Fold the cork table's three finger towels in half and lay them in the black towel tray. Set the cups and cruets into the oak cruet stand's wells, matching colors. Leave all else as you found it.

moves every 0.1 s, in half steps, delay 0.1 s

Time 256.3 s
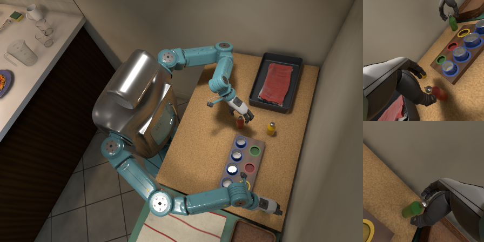C561 R529771279502600499594498467064t515507624i521586625m504586625e432725281 L515762381502600499417502556062t515492624i521415626m504414626e503739463

R500516500e498500499 L503548505
R500514500 L502542501
R500512500 L500534500
R500512500 L500526500
R500510500 L500522500
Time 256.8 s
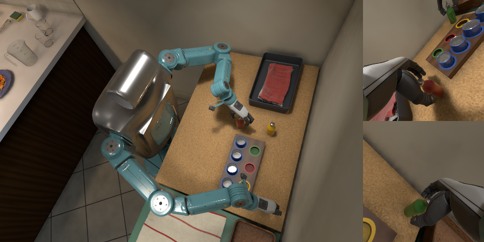C561 R529775279502600499594498467064t515507624i521586625m504586625e432726281 L516773382502600499418502557062t515492624i521415626m504414626e500744468

R500508500 L500516500
R500506500 L500514500
R500506500 L500510500
R500506500 L500508500
hold
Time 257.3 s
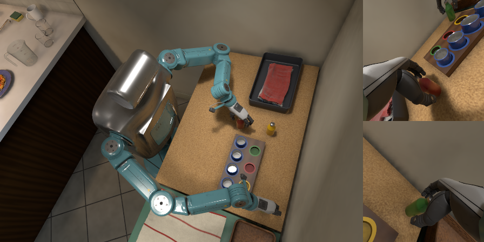C561 R529777279502600499594498467064t515507624i521586625m504586625e432727281 L516777382502600499418502557062t515492624i521415626m504414626e499746469

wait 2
Rt500506500i500494500m500495500 Lt500495500i500504500m500505500
hold
Ri500495500m500495500 Lt500495500i500504500m500505500
Rt500504500i500495500m500495500 Lt500496500i500505500m500506500
Rt500504500i500495500m500495500 Lt500496500i500505500m500506500
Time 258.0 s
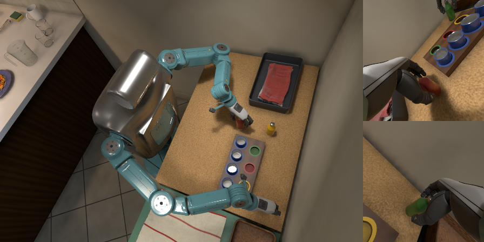C561 R529777279502600499594498467053t515512624i521580625m504582625e432727281 L516777382502600499418502557053t515487624i521419626m504419626e499746469

Rt500504500i500495500m500495500 Lt500496500i500505500m500506500
Rt500504500i500495500m500495500 Lt500496500i500506500m500506500
Rt500504500i500495500m500495500 Lt500496500i500506500m500506500
Rt500504500i500495500m500495500 Lt500496500i500506500m500506500
Rt500504500i500495500m500495500 Lt500496500i500506500m500506500
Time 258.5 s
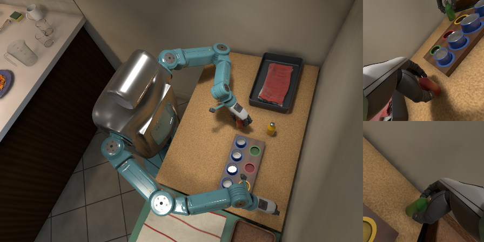C561 R529777279502600499594498467040t515518624i521573625m504574625e432727281 L516777382502600499418502557038t515481624i521428626m504429626e499746469

Rt500504500i500501500m500495500 Lt500499500i500506500m500501500
Rt500500499m500495500 Lt499500500i500504500m500500499
Rt500501500i500498500m500499500 Lt500494499i500503499m500503499
Rt500507499i500494499m500499499 Lt501489498i500505498m500505498
Rt501513498i500491499m500498499 Li500504498m500504499
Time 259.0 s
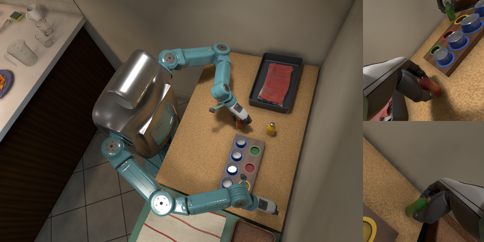C561 R529777279502600499594498467035t515519624i521571625m504568626e432727281 L516777382502600499418502557034t515481625i521433626m504431626e499746469

Rt501515497i500492498m500496498 Lt501489498i499505499m500504499
Rt501511498i499493499
Rt500509498m501496499
hold
hold
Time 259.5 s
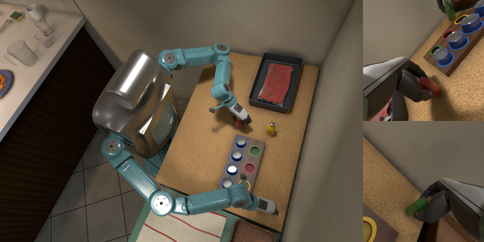C561 R529777279502600499594497467032t515522624i521569626m504569625e432727281 L516777382502600499418502557032t516479624i521433626m503432626e499746469

R500492500m500497499
R500484500
R500474500
R500468500
R500462506500498500500t501511498
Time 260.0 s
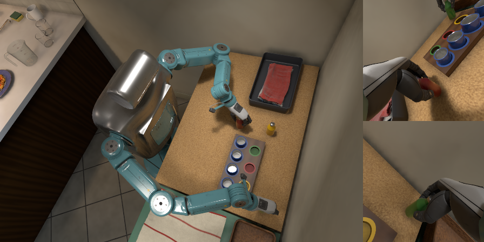C561 R529774279502600499594498467032t515521624i521569626m504568625e432726281 L516777382502600499418502557032t516479624i521433626m503432626e499746469

R501462514t501512498i500493498m500496499
R503460531500498500500t501514498i500492498
R501464548500496500500i500491498
R500474555500494500500
R500484555500494500500m500495498
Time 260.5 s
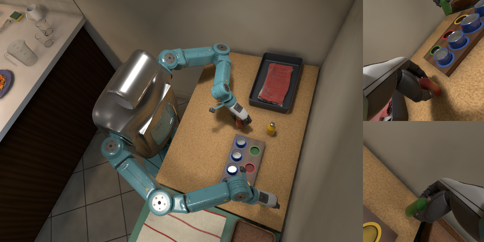C561 R529764286502600499595498469032t515522624i521569626m504569625e433722281 L516777382502600499418502557032t516479624i521433626m503432626e499746469

R502492554500494500500e509492511
R503496555500494500500e511492512
R502498557500494500500 Lt500491498i500506498m501505498
R501500558500494500500
R501498558500494500500
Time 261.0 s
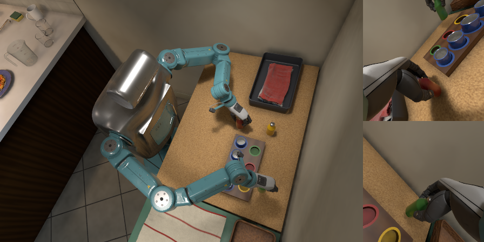C561 R530762301503600499597497474032t515522625i521569626m504568625e436721284 L516777382502600499418502557032t516479624i521433626m504432626e499746469

R501498558502494501500
R501498558502494501500
R499498560500492500500
R499498560500492500500
R499498560500494500500e514494520
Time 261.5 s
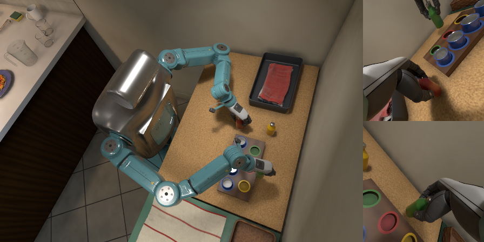C561 R530762317502600499598498480032t515522625i521569626m504568625e440721289 L516777382502600499418502557032t515480624i521433625m504432625e499746469

R499498560500494500500e516494521
R499498557500492500500e516498521
R499500557500492500500e515500523
R498500558501492498500e515498523
R495504556501492498500
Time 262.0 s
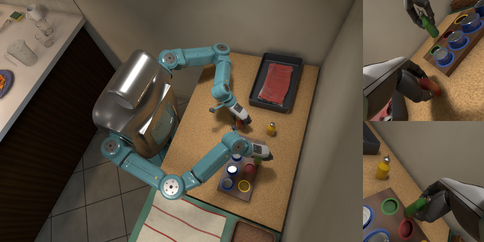C561 R530762333502600499599498487032t515522625i521569626m504568625e444720295 L516777382502600499418502557032t515480624i521433625m504432625e499746469

R496508549500494500500
R497510537500496500500
R498510527500496500500
R498510514
R499510507
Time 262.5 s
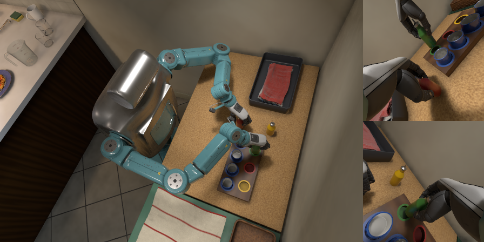C561 R529764344503600500600497492032t515522625i521569626m504568625e447722299 L516777382502600499418502557032t515480624i521433625m504432625e499746469

R500510503
R500510500
R500508500
R500508500
R500506500
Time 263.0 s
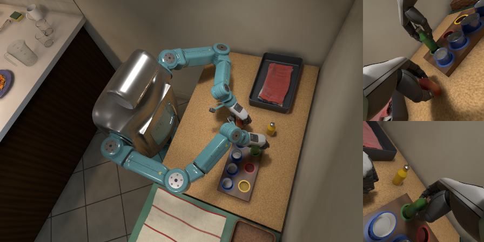C561 R529767345503600500600497492032t515522625i521569626m504568625e447723300 L516777382502600499418502557032t515480624i521433625m504432625e499746469

R500506500
hold
hold
hold
R500500500
R502502501
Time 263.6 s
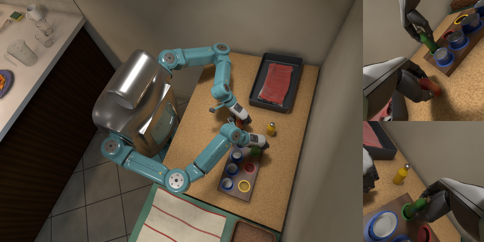C561 R529768345503600500600497492032t515522625i521569626m504568625e447724300 L516777382502600499418502557032t515480624i521433625m504432625e499746469

R502506501
R500508500t502514497i499491497m501496499
R500510500
R500512500
R500514500
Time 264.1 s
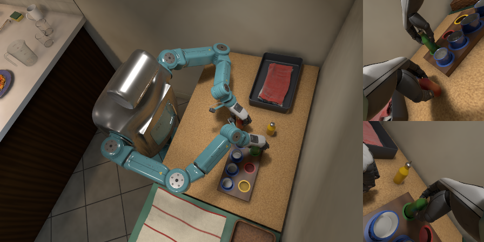C561 R529770346503600500600497492032t515522625i521569625m504568625e447725300 L516777382502600499418502557032t515480624i521433625m504432625e499746469

R500514500
R500512500
R500510500
R500508500
hold
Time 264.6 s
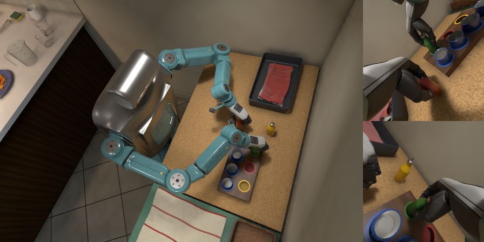C561 R530774346503600500600497492032t515522625i521569625m504568625e447727301 L516777382502600499418502557032t515480624i521433625m504432625e499746469

R500502500
hold
hold
Rt500510498i500493499m500497499
Rt500503500i500498500m500499500
Rt500499500i500501500m500501500
